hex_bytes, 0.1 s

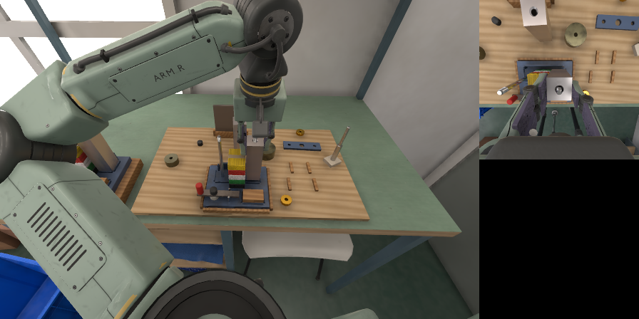R 34 299 331, 1 98 18, 100 -1 -3, 36. Base. Head -17 47. Camera 455, 0 73 68, 100 0 0

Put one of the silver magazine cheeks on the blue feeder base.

7F780082D800800800FD3800800800800800
